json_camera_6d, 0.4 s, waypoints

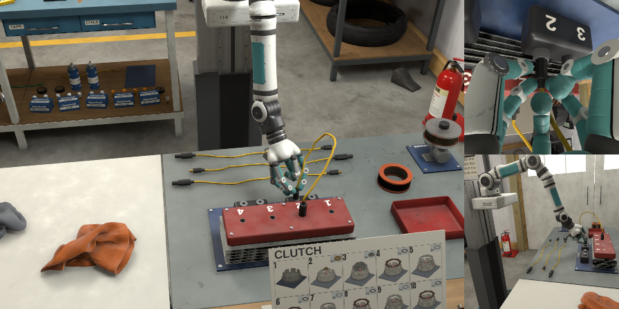R 192 101 1600, 36 93 -1, 82 -32 -48, 27, tips 0 -31 147, 26 -8 108, 11 6 145, 12 -17 93, -10 -8 145. Base. Camera 1164, 0 -79 -61
{"arm": {"position": [0.192, 0.101, 1.600], "rotation": [0.450, -0.167, 0.877, 0.817, -0.320, -0.480], "gripper": 0.027, "thumb": [0.000, -0.031, 0.147], "index": [0.026, -0.008, 0.108], "middle": [0.011, 0.006, 0.145], "ring": [0.012, -0.017, 0.093], "little": [-0.010, -0.008, 0.145]}, "base": [0.000, 0.000, 0.000]}

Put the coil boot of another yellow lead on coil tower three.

{"arm": {"position": [0.191, 0.100, 1.602], "rotation": [0.450, -0.170, 0.877, 0.818, -0.317, -0.481], "gripper": 0.036, "thumb": [0.000, -0.032, 0.147], "index": [0.026, -0.008, 0.108], "middle": [0.016, 0.021, 0.146], "ring": [0.012, -0.017, 0.093], "little": [-0.024, -0.009, 0.146]}, "base": [0.000, 0.000, 0.000]}
